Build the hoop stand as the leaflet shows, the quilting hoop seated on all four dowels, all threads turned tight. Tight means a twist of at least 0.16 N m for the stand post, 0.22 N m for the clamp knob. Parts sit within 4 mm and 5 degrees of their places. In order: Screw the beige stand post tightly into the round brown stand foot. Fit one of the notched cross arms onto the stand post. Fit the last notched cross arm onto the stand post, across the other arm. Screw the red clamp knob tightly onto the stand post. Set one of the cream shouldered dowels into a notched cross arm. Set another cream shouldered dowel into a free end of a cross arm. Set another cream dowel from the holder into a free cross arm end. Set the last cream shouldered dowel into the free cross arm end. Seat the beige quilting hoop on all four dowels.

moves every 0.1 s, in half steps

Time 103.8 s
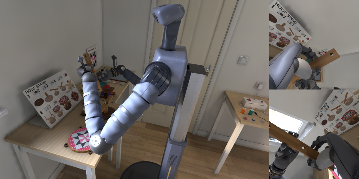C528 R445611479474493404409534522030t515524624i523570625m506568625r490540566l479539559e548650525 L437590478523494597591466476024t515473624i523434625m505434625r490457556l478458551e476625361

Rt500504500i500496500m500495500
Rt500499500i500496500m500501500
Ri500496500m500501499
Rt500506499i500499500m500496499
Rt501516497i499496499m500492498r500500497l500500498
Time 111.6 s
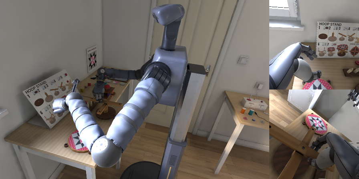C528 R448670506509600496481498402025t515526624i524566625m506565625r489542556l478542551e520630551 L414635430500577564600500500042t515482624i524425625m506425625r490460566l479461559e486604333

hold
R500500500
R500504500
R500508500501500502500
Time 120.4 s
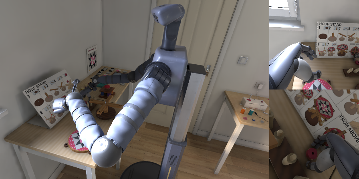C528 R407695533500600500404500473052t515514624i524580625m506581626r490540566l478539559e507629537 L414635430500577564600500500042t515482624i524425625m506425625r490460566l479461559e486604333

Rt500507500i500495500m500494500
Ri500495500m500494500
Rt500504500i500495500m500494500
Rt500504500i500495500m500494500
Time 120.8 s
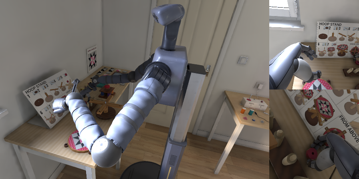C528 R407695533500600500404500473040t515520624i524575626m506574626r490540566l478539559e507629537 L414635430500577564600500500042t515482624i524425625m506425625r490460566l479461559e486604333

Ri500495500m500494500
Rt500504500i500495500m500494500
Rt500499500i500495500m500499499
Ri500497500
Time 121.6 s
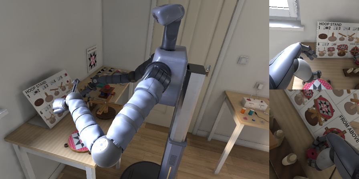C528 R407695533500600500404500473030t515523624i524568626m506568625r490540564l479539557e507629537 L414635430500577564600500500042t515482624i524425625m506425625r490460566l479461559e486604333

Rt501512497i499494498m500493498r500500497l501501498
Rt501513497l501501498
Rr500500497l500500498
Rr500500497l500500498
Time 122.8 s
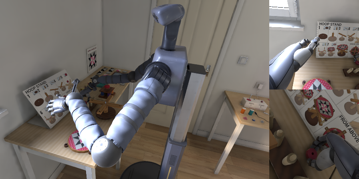C528 R407695533500600500404500473030t515523624i524568625m506567625r490542556l478542551e507629537 L414635430500577564600500500028t563401577i526362603m504355610r482366608l459393598e486604333

Rr500502499 Lt493495497m500492492r500489490l501489491
R500494500 L504500500l501493494
R502474499500498500500 L530502500494506502500t497499501m500496496l501495495
R506452498500494500500 L561502500489512505500
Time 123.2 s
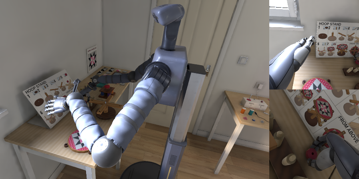C528 R407693533500600500404500473030t515523624i524568625m506567625r490543556l478542551e507629538 L416635430500577563600501499029t556396574i527357597m504347602r482355597l460377586e487603332

R519436489500484500500t502515497i499493499m500492498 L588504501485518506500l500498498
R533430481500474500500 L601508502484522509500l500498498
R542430477500466500500t502516496m499491497 L602528504482524510500
R544430476500464500500t501517496i499492498 L592550506483526512500t500500499l500499498
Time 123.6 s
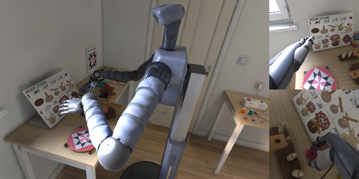C528 R413679530500600501410500457030t516523624i524568626m506567625r490543556l478542551e513629545 L436638430503584554598506484029t556396575i527357597m504347602r482355597l460377585e493598326

R545436474499464498500 L572572510483524512500l500499498
R546444471499462498500 L556588513486524513500
R552454469499462498500 L546598515488522512500l499499498e516544513
R557466466499464498500 L543600514486522513500e516548517
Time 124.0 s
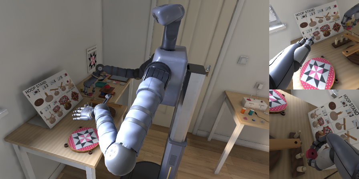C528 R422668525500600501422500437029t516524624i524568625m505567625r490543556l478542551e517628551 L448653431504589545594512468029t556396574i527357597m504347602r482355597l461378587e498604327

R565480463497464499500 L541598515487522515500e520552522
R569492459497462499500 L541600515487520515500l500498498e523554523
R573496457500464500500 L545598518487520515500e525554526
R573500457500464500500 L547594523489522514500l500498497e526556530
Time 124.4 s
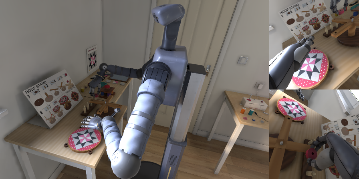C528 R438664515499600500444500417029t516524624i524568625m505567625r490543556l478542551e524629555 L458677435500594534585518450029t556396574i527357597m504347602r482355597l460378586e502615332

R573500457499464498500 L554584538489522514500
R571500458499464498500 L558570553487522516500
R566500462499466498500 L563546571488522518500
R558500468499472498500 L567530580490522517500l500498498
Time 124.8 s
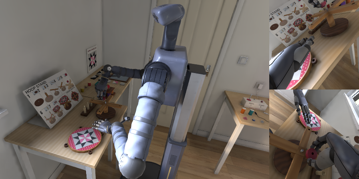C528 R452664506499600500468500405029t516524624i524568625m505567625r490543556l478542551e530630557 L470692445494596526573522435029t556396574i527357597m504347602r482355598l461379587e508629341

R535500480499484498500 L568520586492522517500
L565516585494520516500l499498497
L556512574496518515500e516540556
L546510561496514511500
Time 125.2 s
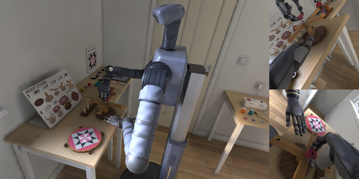C528 R457664504500600500475500403029t516524624i524568625m505567625r490543556l478542551e531630557 L484696463486596523559527424029t556396574i527357597m504347602r482355598l460378587e513640354

L526506535496508506500
R500500500 Ll500498498
hold
Ll500498497
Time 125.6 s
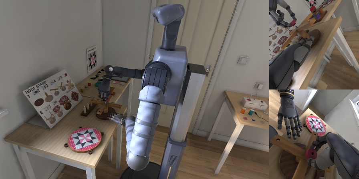C528 R457664504500600500474500403029t516524624i524568625m505567625r490543556l478542551e531630557 L487697467484596522556527422029t556396574i527357597m504347602r482355598l460377586e514642358

hold
hold
Rt500517496e497488514
Re492468532 Ll499498498
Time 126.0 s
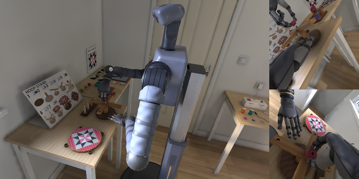C528 R457664504500600500474500403029t515524624i524568625m505567625r490543556l478542551e531629558 L487697467484596522556527422029t556396574i527357597m504347602r482355597l461379587e514642358

Re490454542
Re488448542
R500500500e486448539 Ll500498498
Re487450534
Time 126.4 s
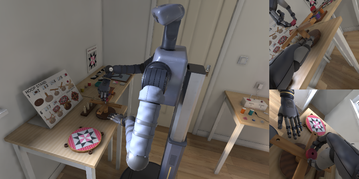C528 R457664504500600500474500403029t515524624i524568625m505567625r490543556l478542551e528619566 L487697467484596522556527422029t556396574i527357597m504347602r482355597l460376585e514642358

Re485450531
Re483448527
Re484450522
Re485452520
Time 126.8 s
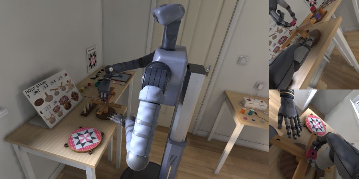C528 R457664504500600500474500403029t515524624i524568625m505567625r490543556l478542551e525608572 L487697467484596522556527422029t556396574i527357597m504347602r482355598l460376584e514642358

hold
hold
hold
R500512500 L489510516
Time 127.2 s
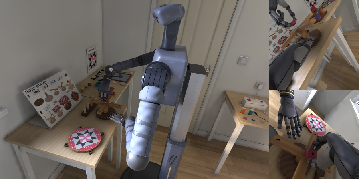C528 R457664504500600500474500403029t515524624i524568625m505567625r490543556l478542551e524605573 L487697467484596522556527422029t556396574i527357597m504347602r482355598l460376584e514642358

R499522498 L478520529
R499518498 L473524538
R498506501 L473524538
L479522527
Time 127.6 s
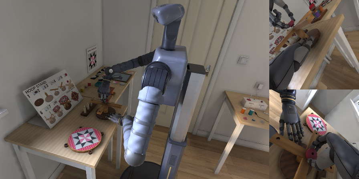C528 R457667504500600500474500403029t514524624i524568625m505567625r490543556l478542551e523606573 L482702474484596522556527422029t556396574i527357597m504347602r482355598l460376584e511645365

L489518514
L496516506
L499516503
L500516500
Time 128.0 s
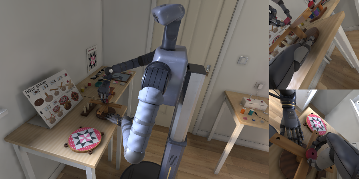C528 R457667504500600500474500403029t514524624i524568625m505567625r490543556l478542551e523606573 L480705476484596522556527422030t556396574i527357597m504346601r482355597l460376584e511646368

L500516500
L499514498r501500500
Lm500503504
Li500502502m500504505
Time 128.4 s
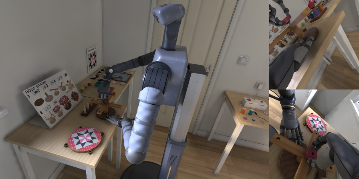C528 R457667504500600500474500403029t514524624i524568625m505567625r490543556l478542551e523606573 L480707476483596524555529422032t556396574i527355595m504344598r482353595l460376584e513646369

hold
L502508499497500497500i500503503
Lm500505505r500502502
Rt502515497m501491497 Lm500505506
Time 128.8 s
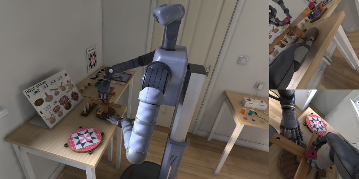C528 R457667504500600500474500403029t514524624i524568625m505567625r490543556l478542551e523606573 L480707476483595524555530422031t556396574i527356595m504344599r482354596l460376584e513647369

R498504501t502514497i499493498m501492497 Li500503504m500506507r500503503
R498506501t502513497i499494498 L501508497
R498506501m500493497 Lm500507507r501503503
R498504501500512500500t501513498e505494507 Li500503504m501507507
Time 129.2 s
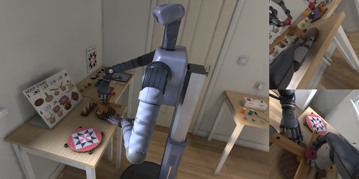C528 R456668504500600500474500404029t515523624i524568625m507567625r490543556l478542551e523607572 L480706477482595525555530422030t556396574i527356596m504346600r482355597l460376584e513647369

R499504503500534500500t501512498i499495499m500494498 Lr501502503
R499504503500558500500 Lm501506507r501503504
R501504502500576500500e549530503 Li500503503m501507508r501502503
R501504502500584500500e556556489
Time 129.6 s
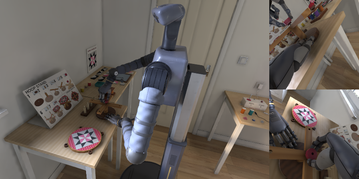C528 R457668504500600501435501424030t515523625i524568625m507567625r490543556l478542551e529608574 L480706477482595525555530422030t556396574i527357597m504346601r483355598l460376584e513647369

R499504503500590500500
R499504503500594500500 Lr500502501
R499504503498594501500 Li500502502r500501501
R499504503501594502500 Lr500502502
